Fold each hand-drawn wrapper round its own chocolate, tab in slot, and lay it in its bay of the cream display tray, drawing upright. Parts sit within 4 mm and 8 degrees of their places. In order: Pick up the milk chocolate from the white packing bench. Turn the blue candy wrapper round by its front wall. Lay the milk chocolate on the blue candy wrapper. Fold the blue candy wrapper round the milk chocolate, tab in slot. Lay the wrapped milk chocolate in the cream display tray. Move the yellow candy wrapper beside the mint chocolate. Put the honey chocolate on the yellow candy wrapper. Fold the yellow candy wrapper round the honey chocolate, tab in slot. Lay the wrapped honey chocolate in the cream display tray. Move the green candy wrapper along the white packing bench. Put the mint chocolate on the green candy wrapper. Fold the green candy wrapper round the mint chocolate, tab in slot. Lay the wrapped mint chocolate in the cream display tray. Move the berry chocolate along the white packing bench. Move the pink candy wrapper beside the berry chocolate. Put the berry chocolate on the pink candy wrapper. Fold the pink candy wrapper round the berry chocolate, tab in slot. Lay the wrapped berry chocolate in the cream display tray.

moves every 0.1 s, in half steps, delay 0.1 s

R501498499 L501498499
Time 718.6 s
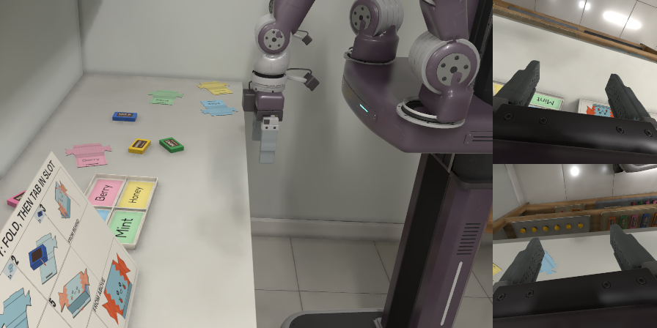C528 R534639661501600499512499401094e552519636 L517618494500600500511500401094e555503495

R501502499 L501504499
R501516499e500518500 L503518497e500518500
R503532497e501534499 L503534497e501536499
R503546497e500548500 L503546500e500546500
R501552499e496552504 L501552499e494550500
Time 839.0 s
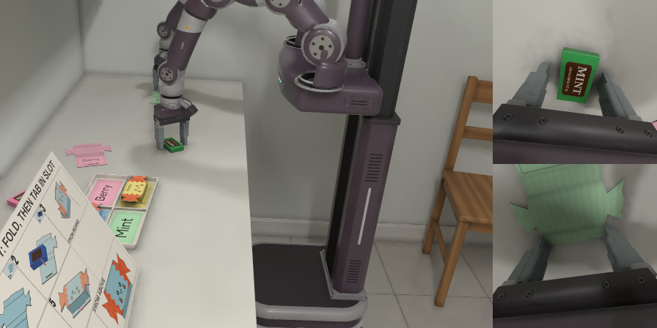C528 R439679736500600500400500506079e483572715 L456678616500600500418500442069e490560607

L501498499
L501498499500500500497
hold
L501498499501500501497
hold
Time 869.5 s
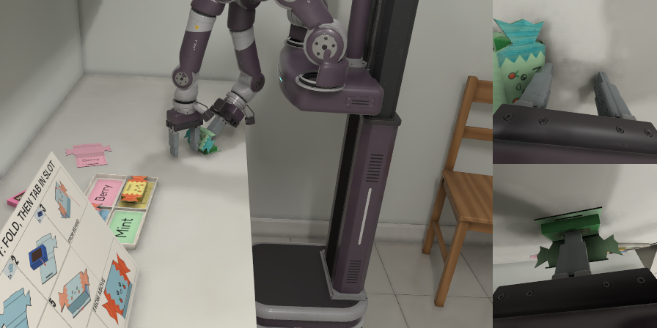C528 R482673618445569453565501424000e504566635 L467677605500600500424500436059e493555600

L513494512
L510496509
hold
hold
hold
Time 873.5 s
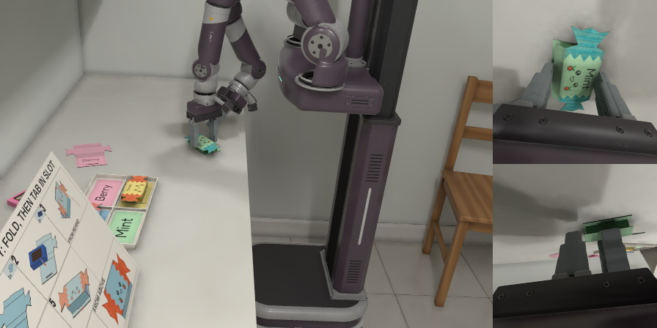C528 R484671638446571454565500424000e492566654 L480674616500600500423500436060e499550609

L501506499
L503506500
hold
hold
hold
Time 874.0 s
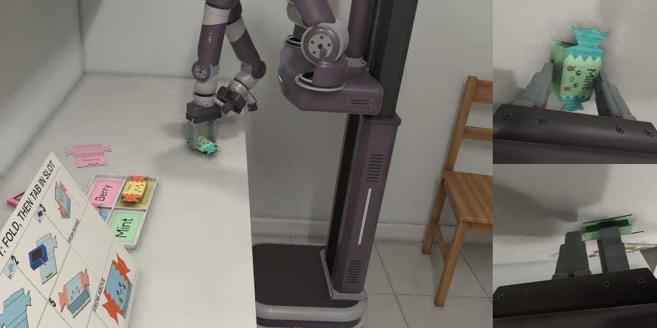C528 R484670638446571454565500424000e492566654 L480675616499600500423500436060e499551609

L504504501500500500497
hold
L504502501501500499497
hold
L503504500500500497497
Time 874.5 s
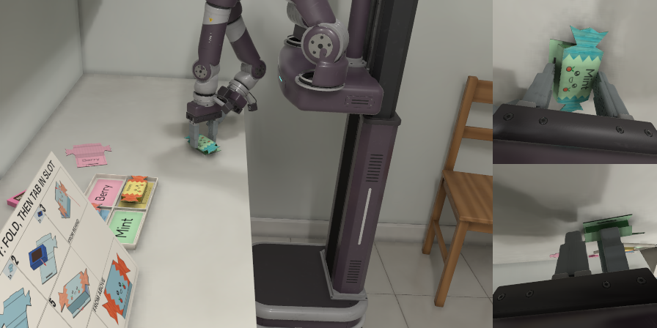C528 R484670638446571454565500424000e492566654 L480675616499600500423499436056e499551609

hold
L503506500500500500497
hold
L503508500501500499497
L504508498503500494500
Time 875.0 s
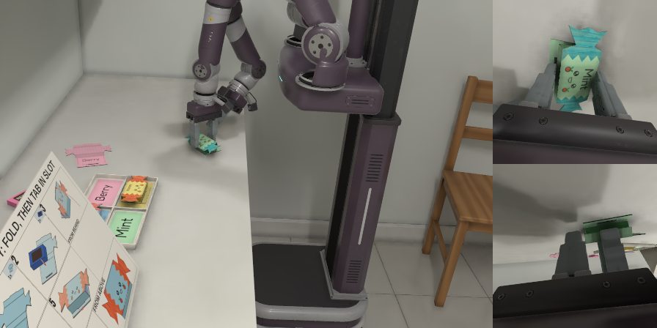C528 R484670638446571454565500424000e492566654 L480674616499600500423499436051e499551609

L506508500505500491497
L507510501508500488500
L510514504508500488497
L512516505
L513520507501502499497
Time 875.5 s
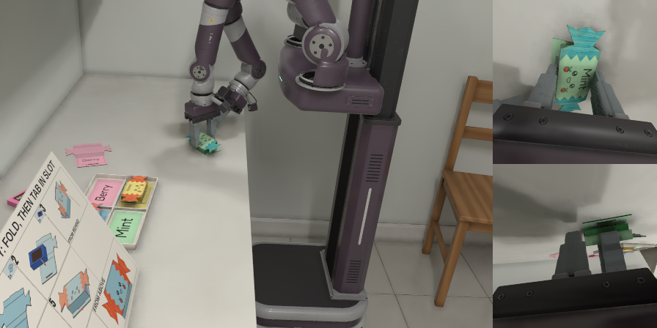C528 R484670638446571454565500424000e492566654 L480674616504600504423506436048e498551607

L514524508500502500500
L514526508499500499500
L512526505500500497500
L510528504500500497500
L507528501500500497500
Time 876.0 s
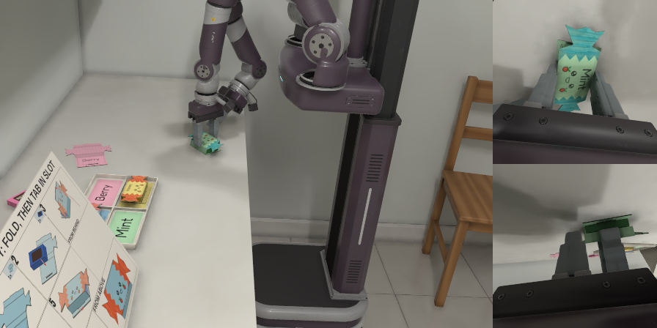C528 R484670638446571454565500424000e492566654 L482674618501600502423502436047e499551610

L503528500501500499500
hold
hold
L501526499
hold
L501524499503498497497
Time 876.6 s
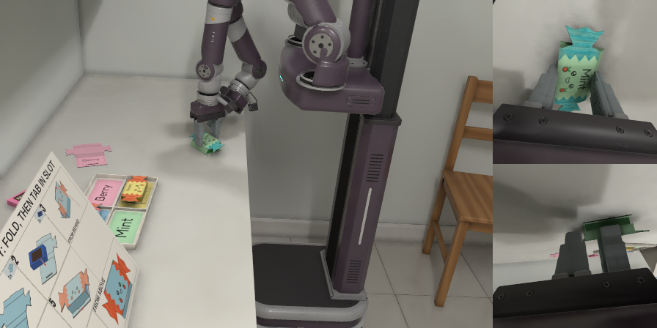C528 R484670638446571454565500424000e492566654 L482675618500600500422500437047e499551611

L501516499
L501508496
L500504497503498497500
L501500499501500499519
L498498496
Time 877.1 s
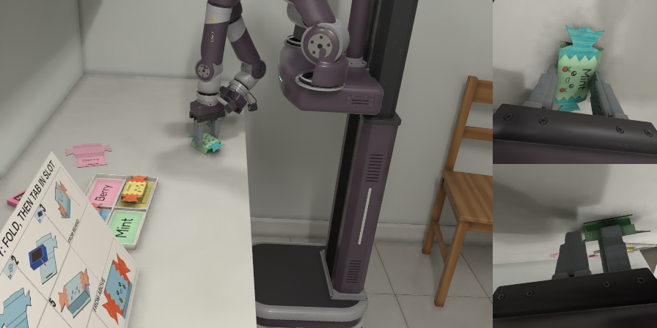C528 R484670638446571454565500424000e492566654 L482675618500600500423500436047e499550611

L495496493500502500516
L494496495
L497494497
hold
L501498499
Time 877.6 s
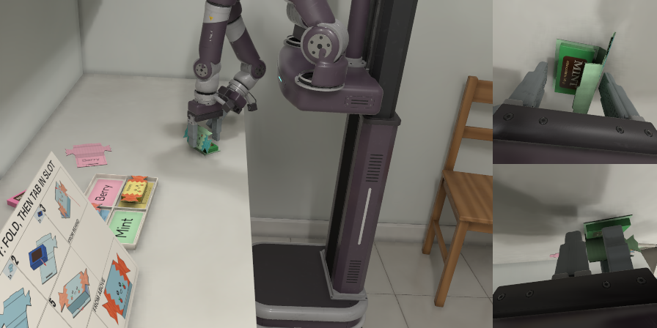C528 R484670638446571454565500424000e492566654 L480674617500600500422500437074e499550610

hold
hold
hold
L500508497
L497516494500498500500
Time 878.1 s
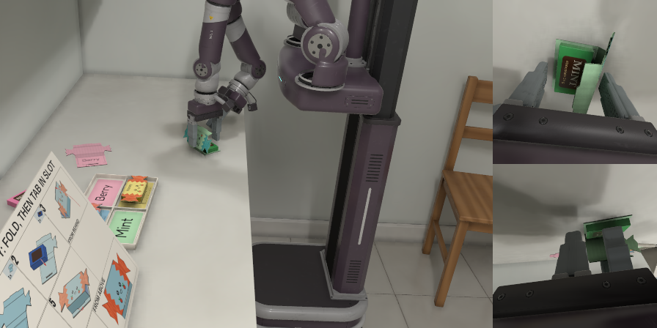C528 R484670638446571454565500424000e492566654 L480674617500600500422500437074e499550610

L497518494
L498514496500500500500
hold
hold
L501500501
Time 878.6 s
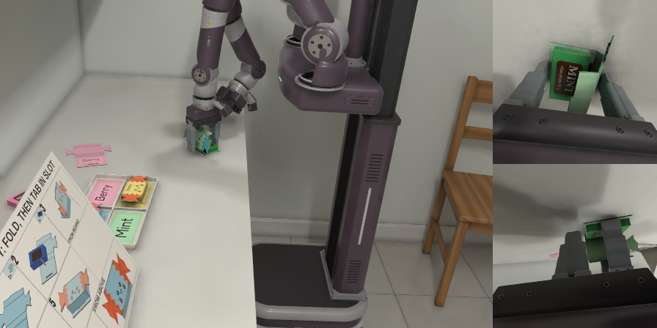C528 R484670638446571454565500424000e492566654 L480677616500600500423500437074e497553610

L500500500500500500497
hold
L500498500500500500497
hold
L501500499500500500497
L501500499
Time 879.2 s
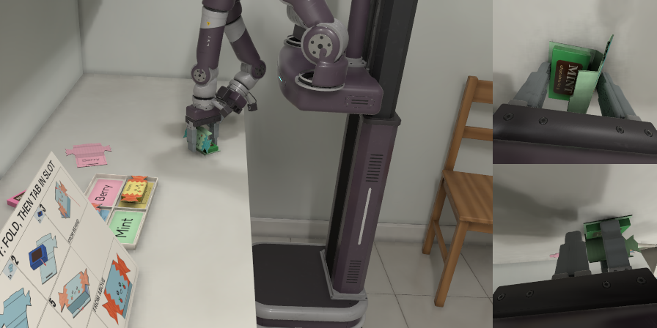C528 R484670638446571454565500424000e492566654 L479677616500600500423500437068e497553610

L503498500500500500497
L501498501
L501498501500500500497
hold
L501500499500500500497
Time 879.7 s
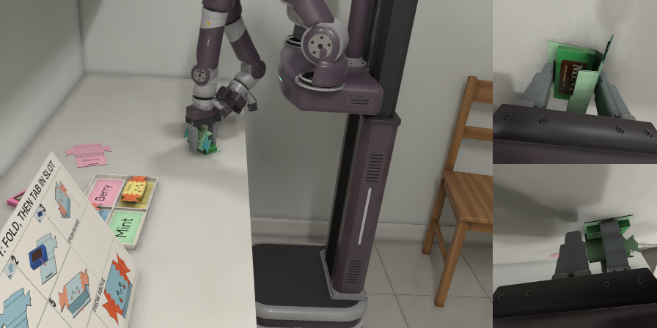C528 R484670638446571454565500424000e492566654 L479677616500600500423500437059e497553610

L501500499
hold
hold
L501498501499500501508
L501496501
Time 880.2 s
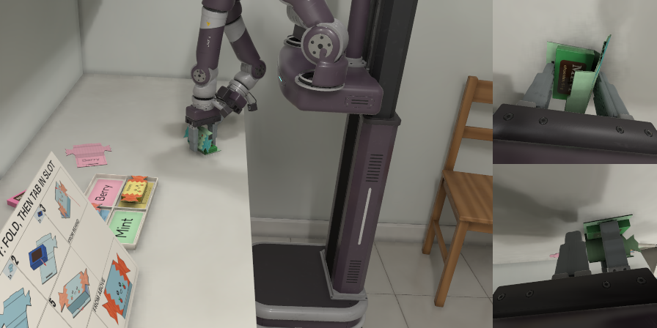C528 R484670638446571454565500424000e492566654 L479677616500600500423500437056e497553609

L501490501
L503482500
L501466499
L501448499
L499438499
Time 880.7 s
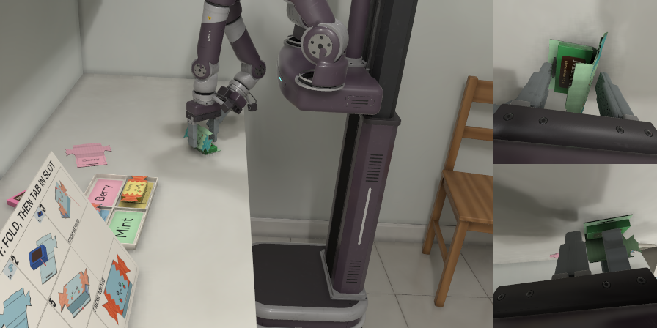C528 R484671638446571454565500424000e492566654 L479674616500600500423500437064e498550609

L499434499
L490448491501500499497e525468479
L472474477e507490474
L468494470e490506475
L472498477e485506484
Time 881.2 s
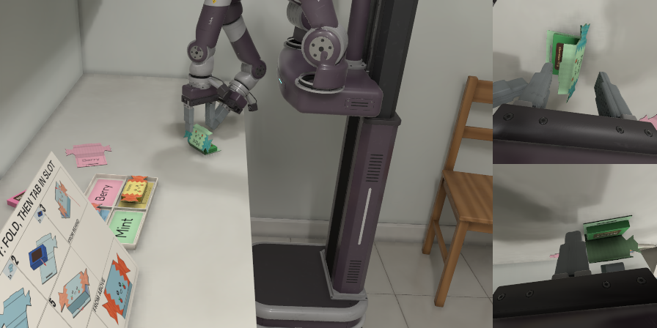C528 R484670638446571454565500424000e492566654 L476661613500600501423500437061e504540605

L485498486e491502492
L494498495
hold
hold
hold
L507508504
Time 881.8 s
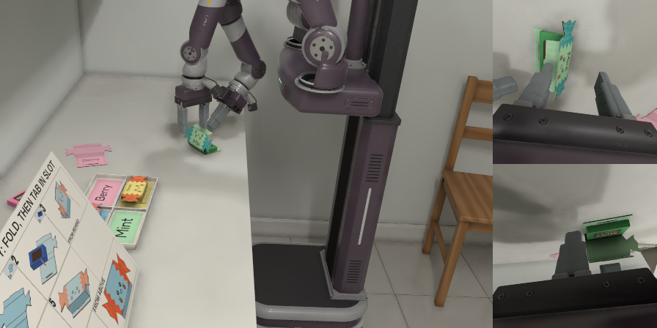C528 R484670638446571454565500424000e492566654 L472661610500600500423500437061e502541602

L513518507
L519520512
L522518518
L523518519
L523522516
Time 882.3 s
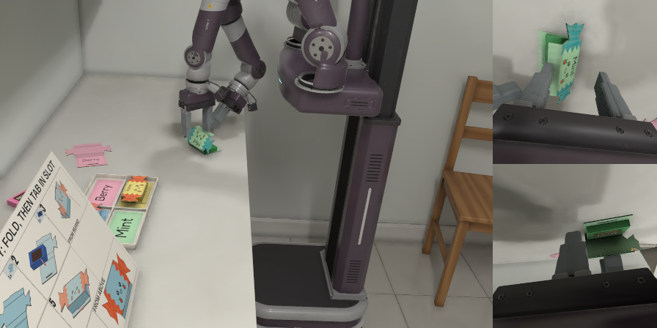C528 R484670638446571454565500424000e492566654 L475665612500600500423500437061e502543605

L519526515
L516528512
L513528509
L509524505
L506514503
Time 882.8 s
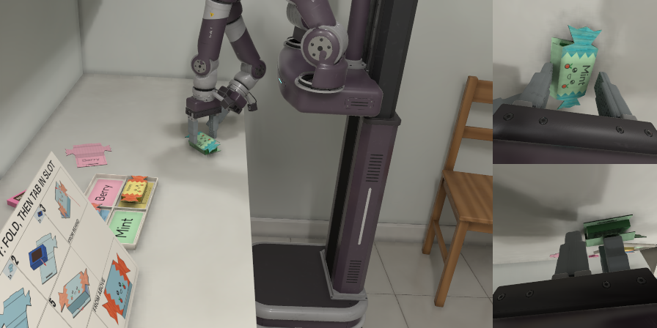C528 R484670638446571454565500424000e492566654 L480672616500600500423500437061e500548609

hold
hold
hold
hold
L501500501
L500502503
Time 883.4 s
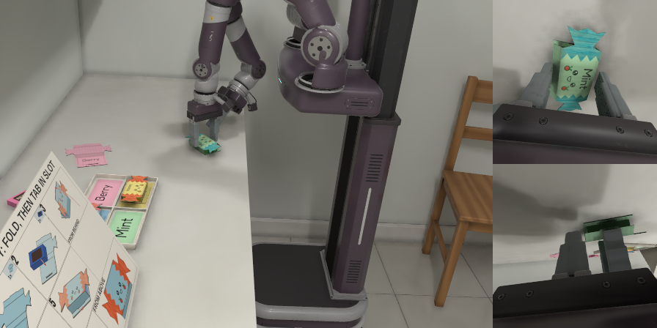C528 R484670638446571454565500424000e492566654 L480674616500600500423500437061e500550609

L500506503
L500508500
L500508500
hold
L501502499
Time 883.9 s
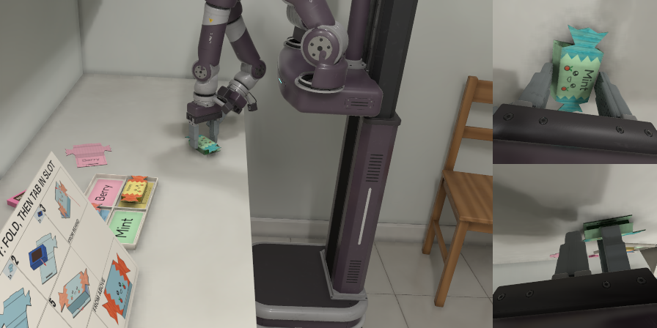C528 R484670638446571454565500424000e492566654 L480675617500600500423500437061e499551609

hold
L503500500499500501497
L501498501
L501498501500500500497
hold
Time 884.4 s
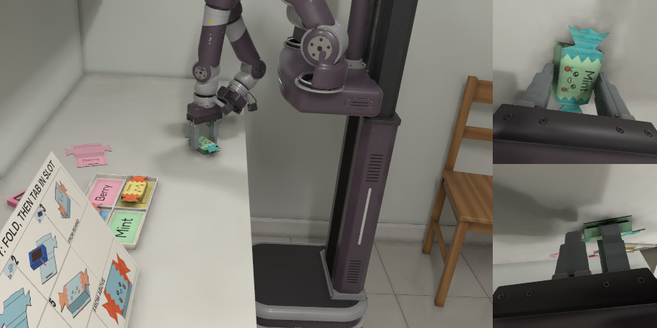C528 R484671638446571454565500424000e492566654 L480676617500600500423500437058e499552610

L501498499500500500497
hold
L503498500501500499497
L504500501504500496500
L504500501507500493497
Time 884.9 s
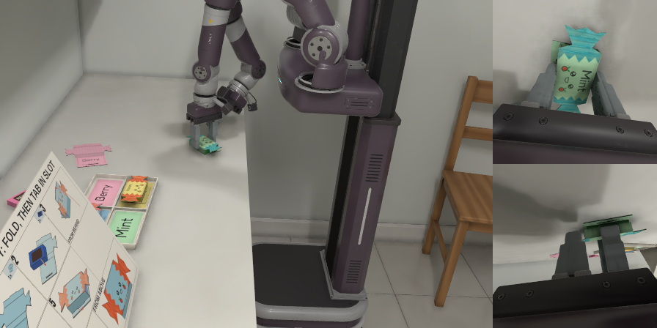C528 R484670638446571454565500424000e492566654 L480676617500600500423501437050e499552609

L506502503508500491500
L506504503507500493500
L506506505501500499500
L507510504497500503496
L507510504495500506508
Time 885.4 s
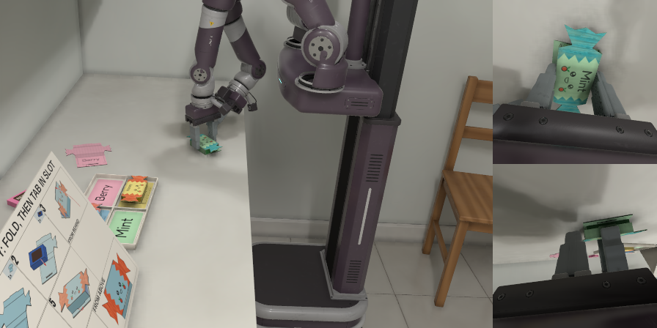C528 R484671638446571454565500424000e492566654 L481676617506600505423507437050e498553608

L506512503495500506500
L506512503496500504500
L506508503497500503500
hold
hold
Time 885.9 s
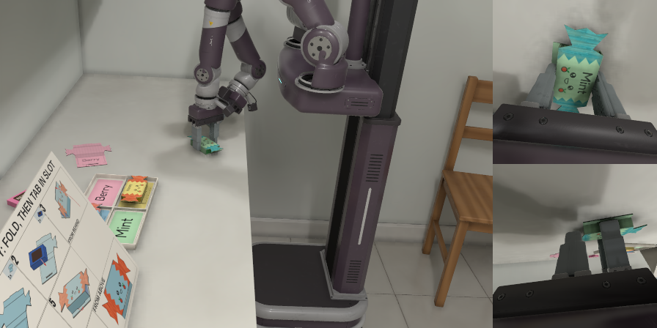C528 R484671638446571454565500424000e492566654 L481677618500600500423500437051e498553611

hold
L501498501500500500500
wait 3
L501498499500500500510
L501498499500500500508
hold
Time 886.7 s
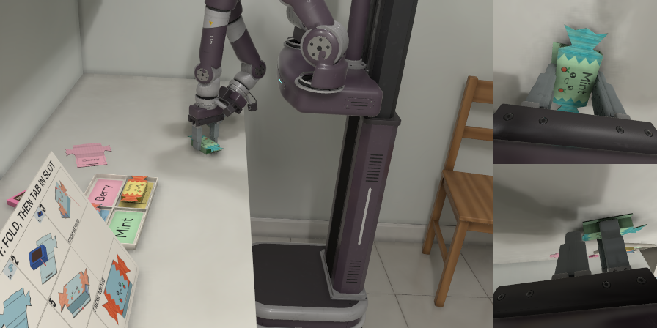C528 R484670638446571454565500424000e492566654 L481677618500600500422500437059e498553611

L503494500
L504488501500500500497
L504488501
L503492500500500500497
hold
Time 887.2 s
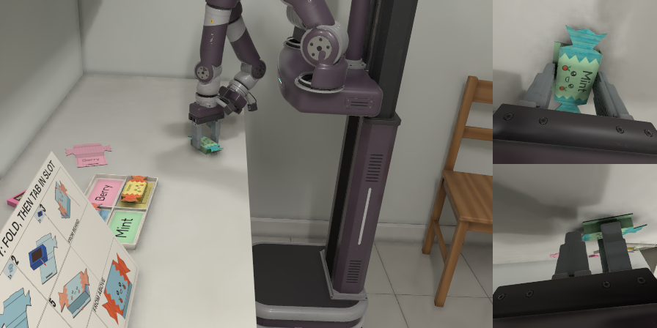C528 R484670638446571454565500424000e492566654 L482676618500600500423500437055e499551611

L500498500500500500497
hold
L501500501500500500497
hold
L503500500500500500497
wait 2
L503500500500500500497
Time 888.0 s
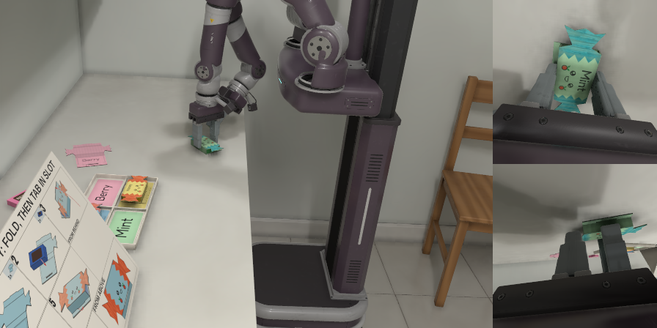C528 R484671638446571454565500424000e492566654 L482675618500600500423500437050e499551611

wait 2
R501484499 L501488499
R500470506501502499515 L501476499500502500500
R498466531508514488500 L498462493500506500500
R494470563516528477532 L498454482500516500500
R494480592523540467500 L488462457500536500500
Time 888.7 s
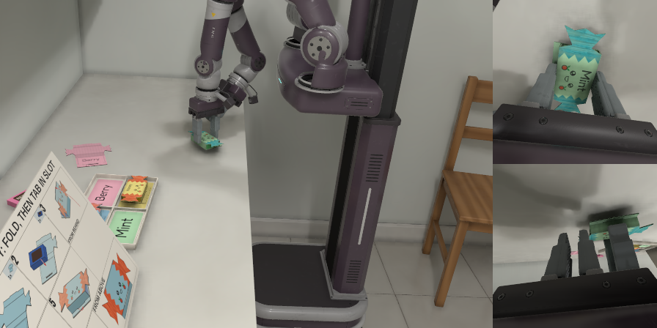C528 R484665642448575460560500420030e494559656 L481670617500600500421500439050e501548610

R493490614525548458523 L482478429500560500500
R494496622523552451500 L477490410500574500500
R496494622520554445523 L475494401500582500500
R499490619516552444500 L473494399499584501500
R503488612512550449509 L476496405499580501500
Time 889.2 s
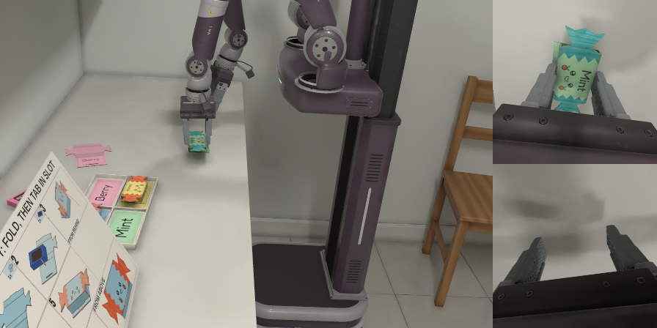C528 R482663671474596493521498402085e496540672 L476666596500600501400500494050e500543595

R502490589508540459500 L483496424497562500500
R504494561505528472500 L489498447497542500500
R503496532501516484500 L493498472499522501500
Re484500512
Re485500502
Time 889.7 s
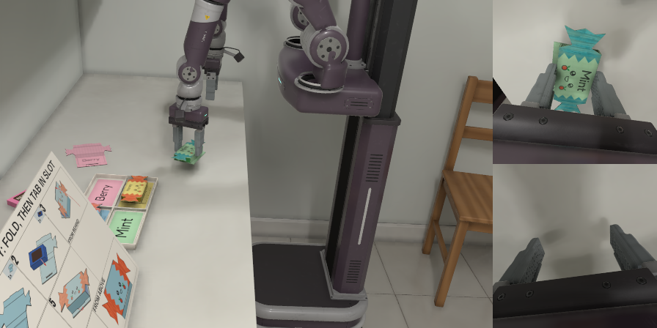C528 R483661687500600500495500400094e496536686 L472665582500600501406500534050e499544584

R501500501
R501500501
hold
Re483498498
Re483498498
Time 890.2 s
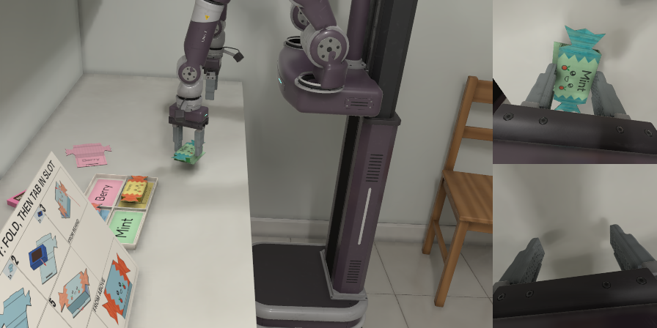C528 R483661687500600500495500400094e496536686 L472665582500600501406500534050e499544584

hold
B500501500
B500508500
B500521500
L501498496500500500500 B501536501
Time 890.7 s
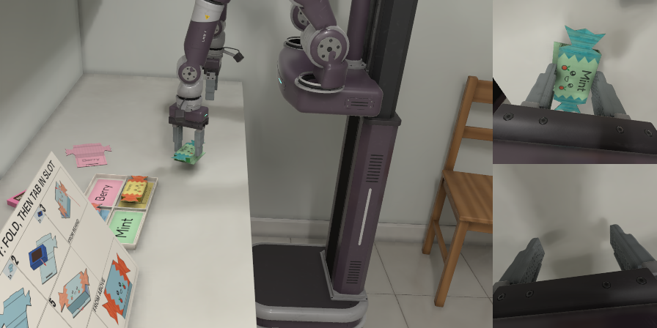C528 R483662686500600499495499400094e495536685 L472665581500600500406500534050e499544583

B501549501
B501558501
L503500497 B501562501
B501560501
B500553501
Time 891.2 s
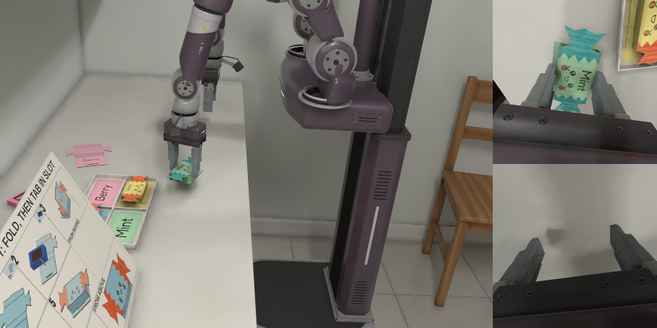C528 R483661657500600500495500400094e495536660 L472665552500600500406500534050e499544557

B500543501
B500531500
B500516500
hold
hold
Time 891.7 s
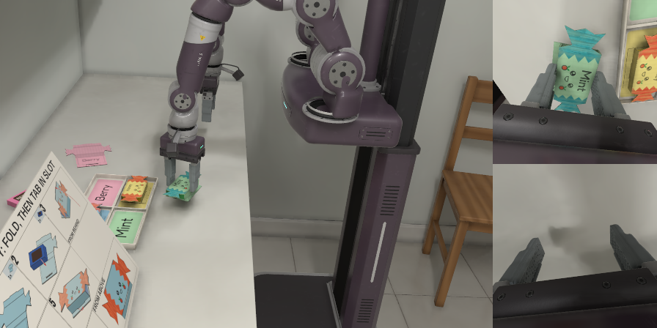C528 R483661640500600500495500400094e496536640 L473665535500600501406500534050e499544538

R502500504500500500500
hold
hold
hold
hold
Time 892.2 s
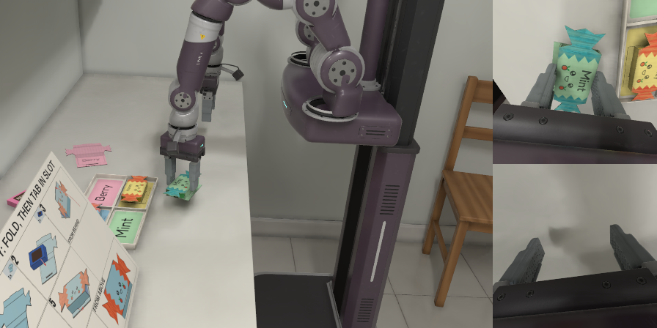C528 R483661641500600500495500400094e496536640 L473665535500600500406500534050e499544538

hold
L495496487500496500500
L489496468500492500500
L478494444500486500500
L471494425499480501500
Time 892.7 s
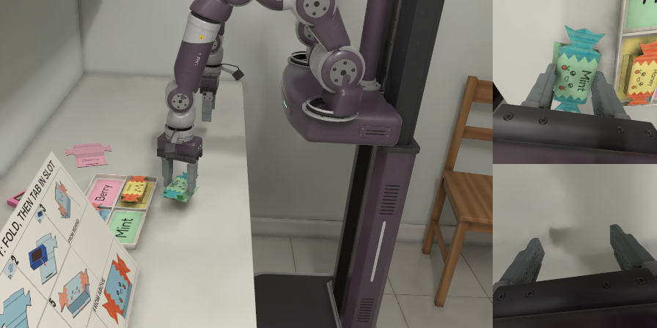C528 R483662641500600500495500400094e496536640 L471665531500600500405500530050e499544536

L465492414499478501500
L464492409499476501500
L464492409499476501500
L465492414497478500500
L472492433497482500500
